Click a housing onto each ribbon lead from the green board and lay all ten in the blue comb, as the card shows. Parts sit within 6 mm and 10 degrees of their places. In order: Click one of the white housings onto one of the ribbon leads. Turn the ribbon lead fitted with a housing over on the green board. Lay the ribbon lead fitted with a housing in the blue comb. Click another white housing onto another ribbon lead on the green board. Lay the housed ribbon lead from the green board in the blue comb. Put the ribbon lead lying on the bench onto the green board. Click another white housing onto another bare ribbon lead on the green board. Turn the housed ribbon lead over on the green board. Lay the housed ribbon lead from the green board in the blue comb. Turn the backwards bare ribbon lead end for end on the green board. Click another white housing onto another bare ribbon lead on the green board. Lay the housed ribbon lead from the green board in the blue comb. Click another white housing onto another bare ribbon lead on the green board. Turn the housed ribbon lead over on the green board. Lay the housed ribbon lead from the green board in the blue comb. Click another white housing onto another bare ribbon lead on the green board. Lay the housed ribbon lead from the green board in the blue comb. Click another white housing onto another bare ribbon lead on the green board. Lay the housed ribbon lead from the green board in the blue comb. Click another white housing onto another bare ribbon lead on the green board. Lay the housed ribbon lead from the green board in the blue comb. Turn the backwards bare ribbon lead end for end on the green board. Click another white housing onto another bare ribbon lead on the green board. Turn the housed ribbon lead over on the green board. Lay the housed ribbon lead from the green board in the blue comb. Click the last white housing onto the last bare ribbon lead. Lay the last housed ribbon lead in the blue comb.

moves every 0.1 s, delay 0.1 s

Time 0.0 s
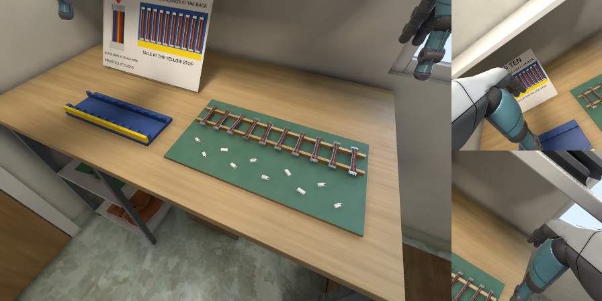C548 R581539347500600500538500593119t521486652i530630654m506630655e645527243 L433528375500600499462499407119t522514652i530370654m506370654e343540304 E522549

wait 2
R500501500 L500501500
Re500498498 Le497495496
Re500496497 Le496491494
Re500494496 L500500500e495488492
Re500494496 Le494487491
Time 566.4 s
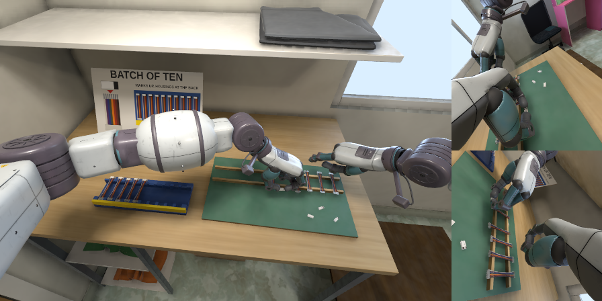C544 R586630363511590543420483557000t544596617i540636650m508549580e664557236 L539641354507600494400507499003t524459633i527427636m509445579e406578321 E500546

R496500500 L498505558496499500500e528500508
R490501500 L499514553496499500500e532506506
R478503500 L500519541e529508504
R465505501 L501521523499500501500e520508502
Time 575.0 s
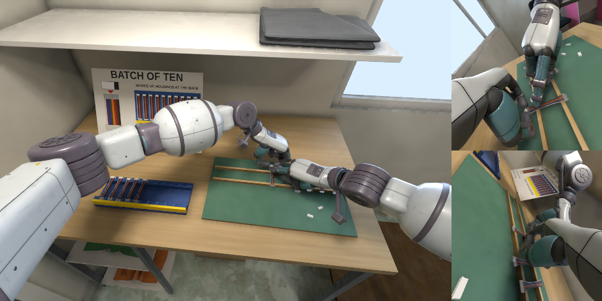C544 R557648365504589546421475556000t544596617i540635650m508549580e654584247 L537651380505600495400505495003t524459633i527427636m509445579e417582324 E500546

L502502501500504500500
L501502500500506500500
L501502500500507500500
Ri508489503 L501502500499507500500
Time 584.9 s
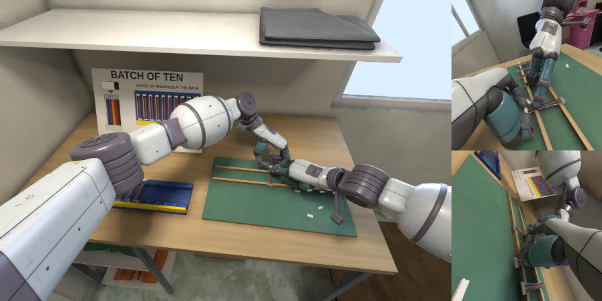C544 R556649365504589546421474555000t544596617i540637649m508549580e653584247 L537653379502594467401505509004t524461633i527427635m509446591e434583325 E500546

L500502503i501505498m500500496
L501502504t500495499m500500496
Lm500500496
Lm500500496
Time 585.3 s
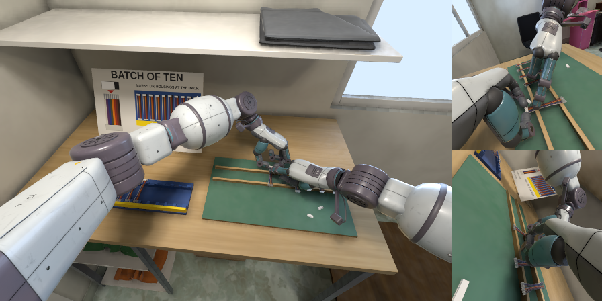C544 R556649365504589546421474555000t544596617i540637650m508549580e653584247 L537652379502594467401505509003t524460633i527428635m509446586e435583326 E500546

hold
Lm500500496
Ri505478505 Lt500497499i500503499m500500499
Lt500499500i500501500m500500501
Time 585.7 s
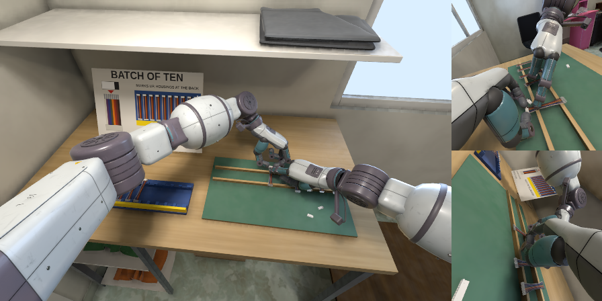C544 R556649365504589546421474555000t544596617i540636650m508549580e653584247 L537652379502594467401505509003t524460633i527428635m509446582e435583326 E500546

Lt500501500i500499500
Lt500501500m500500502
Lt500501500i500499500
Lt500501500i500499500
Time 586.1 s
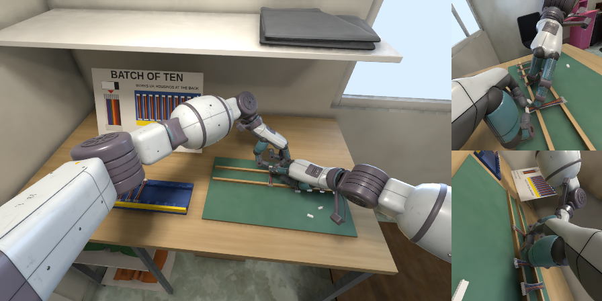C544 R556649365504589546421474555000t544596617i540636649m508549580e653585247 L537653379502594467401505509005t524462633i527426635m509446584e435583326 E500546

Lt500504500i499496500
hold
Ri504478506 Li500497500m500500501
Lt500499500i500498500m500500504
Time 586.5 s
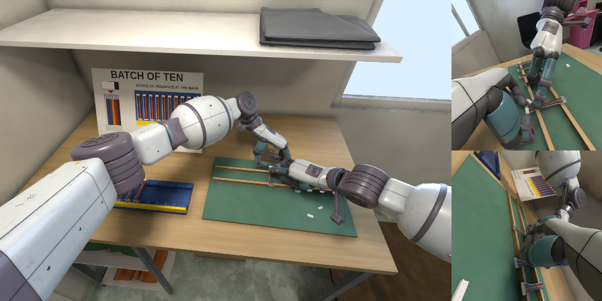C544 R556649365504589546421474555000t544596617i540636649m508549580e653585247 L537653379502594467401505509011t524465633i526422635m509446584e435583326 E500546

R502516500 Lt500498500m500500506
R501513501 Lt500498500m500500506
R500510501 L500501501m500500504
R500508502 L500500500m500500503
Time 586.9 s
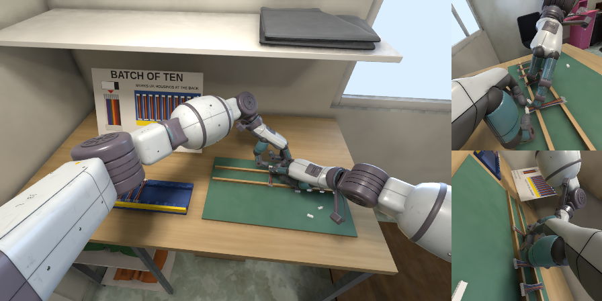C544 R556648365504589546421475556000t544596617i541634651m508549580e653584247 L537653379502594467401505509009t524463633i526421635m509446591e435583325 E500546

R500508501 L500499500
R501509500i503482504 L500500500
Ri502483504
Ri502484503
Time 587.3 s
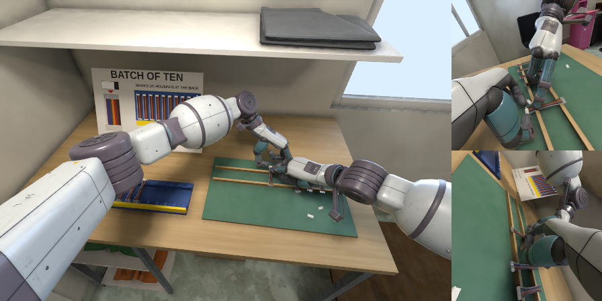C544 R555647365506589545420477556000t544596617i542631652m508549580e653584248 L537652379502594467401505509009t524463633i526421635m509446593e434583325 E500546

hold
Ri501485503
Ri501488503
Ri501489503
Ri502490502 L501501500
Ri502490502
Ri502491502
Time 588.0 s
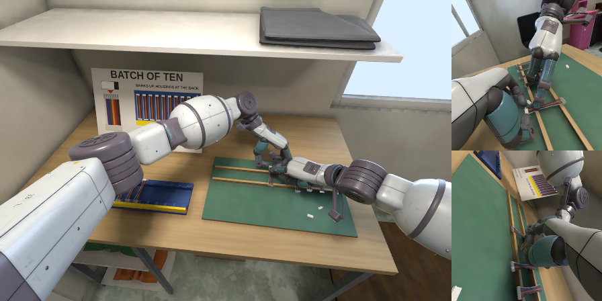C544 R555647365506589545420478556000t544596617i541633650m508549580e653584249 L537652378502594467401505509009t524463633i526421635m509446593e434583325 E500546

hold
R502510500i501491503
R502509500
R502507500i501492503
R501505501i501493502
R501503501
Ri501494502
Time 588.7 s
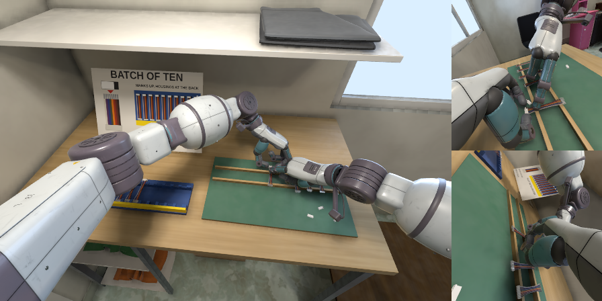C544 R555647365507590544420479556000t544596617i541632651m508549580e653584249 L537652378502594467401505509009t524463633i526421635m509446593e434583325 E500546

Ri501496501
hold
Ri500497501
Ri500498501
R501503500
R501500500i500498501
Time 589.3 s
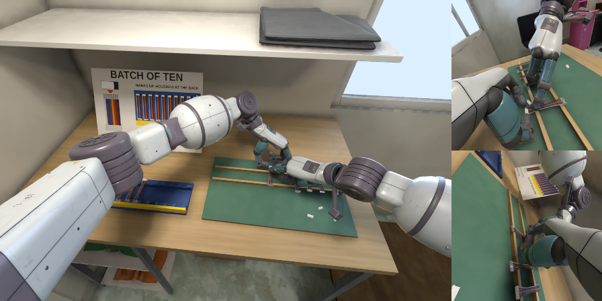C544 R555647365508590543420480556000t544596617i540633651m508549580e653584249 L537652378502594467401505509009t524463633i526421635m509446593e434583325 E500546

R501497500i500499501
R501495500
R501490500
R500486500i500503499
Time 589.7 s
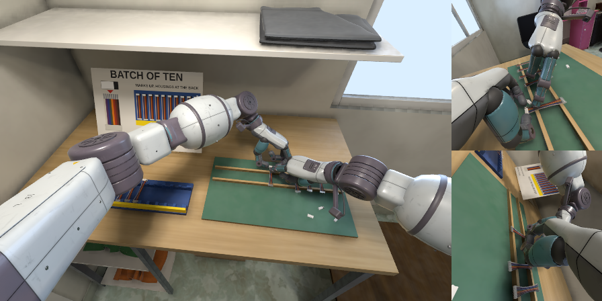C544 R556645364510590543419482556000t544596617i540632652m508549580e653583250 L537652378502594466401505509009t524463633i526421635m509446593e434583325 E500546

R500489500i500503498
R500496500i500503498
hold
hold
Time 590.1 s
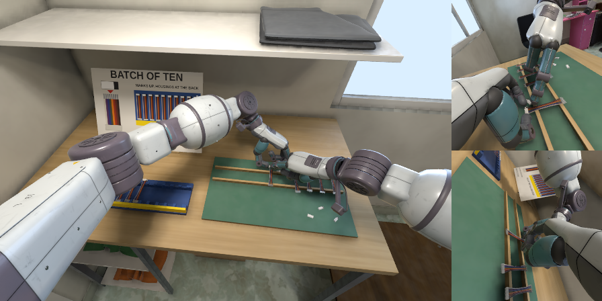C544 R556641365510590542419482557000t544596617i540636650m508549580e653581250 L537652378502594466401505509009t524463633i526421635m509446593e434583325 E500546

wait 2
R501500500
R505496499
R512491498
R526487495
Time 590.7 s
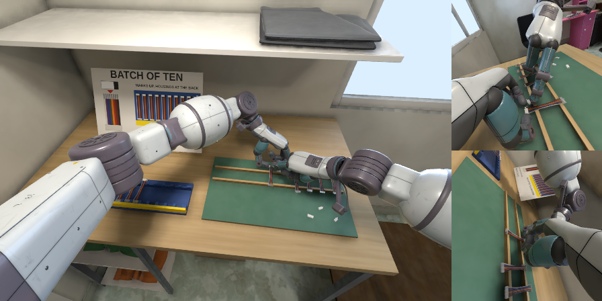C544 R557640364510590542419482557000t544596617i541636649m508549580e655579249 L537652378502594466401505509009t524463633i526421635m509446593e434583325 E500546

R536487494
R528491495
hold
hold
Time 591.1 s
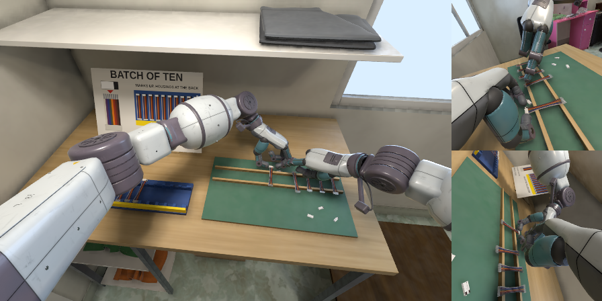C544 R568636363510590543419482556000t544596617i540636649m508549580e659570244 L537652378502594467401505509009t524463633i526421635m509446593e434583325 E500546

hold
hold
hold
L500499499
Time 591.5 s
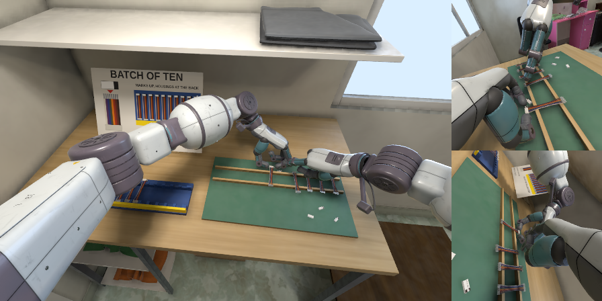C544 R568636362510590542419482557000t544596617i540636649m508549580e659570243 L537652378502594466401505509009t524463633i526421635m509446593e434583325 E500546

L500499499
R500500500
L500500500
hold
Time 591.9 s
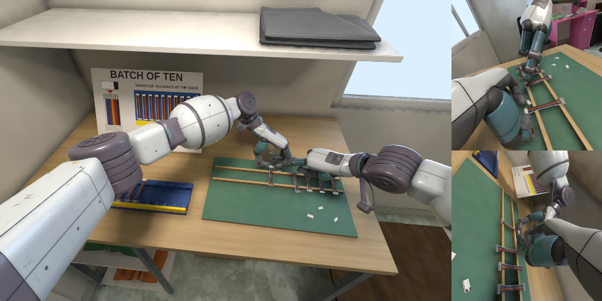C544 R568636362510590542419482557000t544596617i540636649m508549580e659570243 L537652378502594466401505509009t524463633i526421635m509446593e434583325 E500546

hold
R521496496 L501500500500502500500t500497500i500502500
R541493492 L501500500501504500500t500495500i500504500
R554491490500501500500 Li500504501
R554493489 Lt500497500i500504500
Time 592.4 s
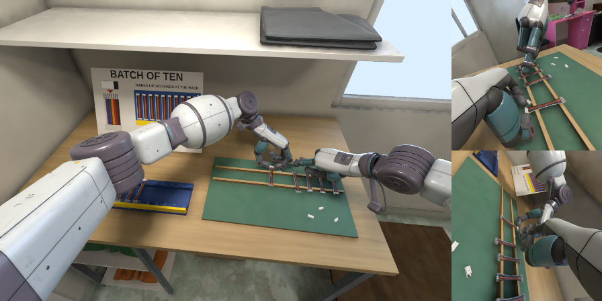C544 R578634360510590543419482556000t544596617i540636649m508549580e664560236 L537652378501594467401505512005t524460633i526424635m509446593e435583325 E500546

R554494490 Lt500497500i500505500
R552495491 Li501505500
R550496492 Lt500501499i500501499
R547497492 Lt501498498i501502498m500500498
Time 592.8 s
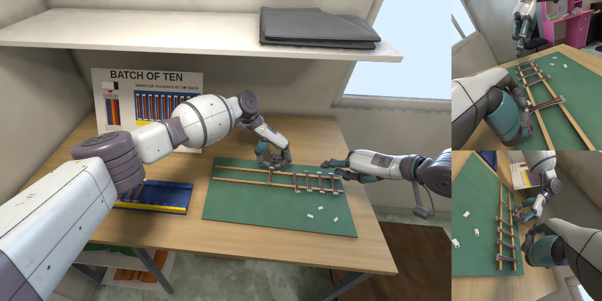C544 R600631356510590543420482557000t544596617i540636649m508549580e667545226 L537652378501594467401505512002t524459634i527427636m509446593e435583325 E500546

R537497493 Lt501496497i501504497m500501496
R524498495 Lt501495498
R511500498 Lt501494498i501506498m500500496
Lt500494498m500500496
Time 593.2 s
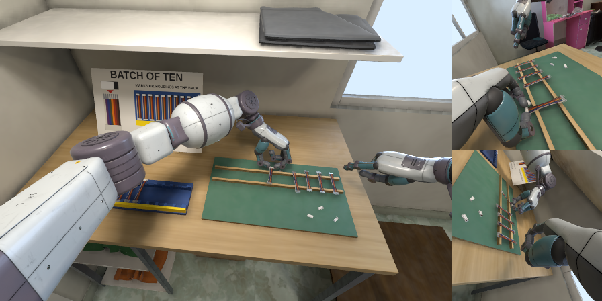C544 R613630354510590543420482557000t544596617i540636649m508549580e668539222 L537652378501595467401505512002t524459633i527427635m509447589e435583325 E500546

Lm500500496
Lm500500496
hold
Lm500500496
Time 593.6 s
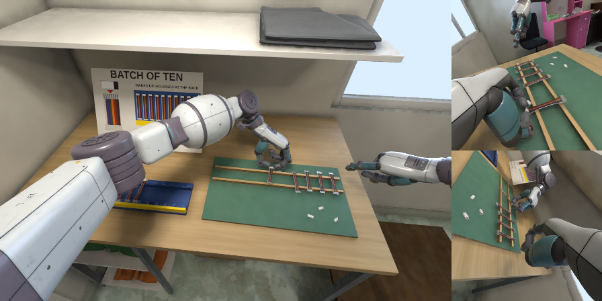C544 R613630354511590542420483557000t544596617i540636649m508549580e668539222 L537652378501594467401505512002t524459633i527427636m509446584e435583325 E500546

L498495500
L495487499
L483478497m500499498
L466473494501500500500e457489499
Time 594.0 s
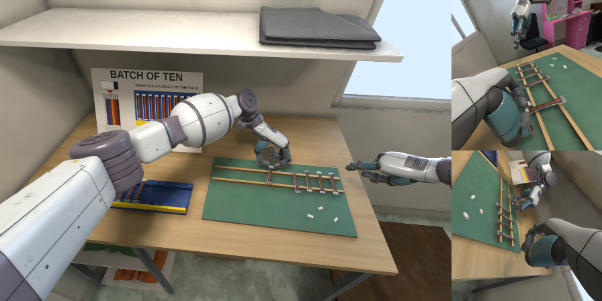C544 R613630354510590542420483557000t544596617i540636649m508549580e668539222 L536648378501595467401505512002t524459633i527427636m509447581e431581325 E500546

L450474492501499500500e442488495
L441478491502498499500m500498499e436490490
R500500500 L437485490501498499500e436494483
L436488490501498499500e439495480
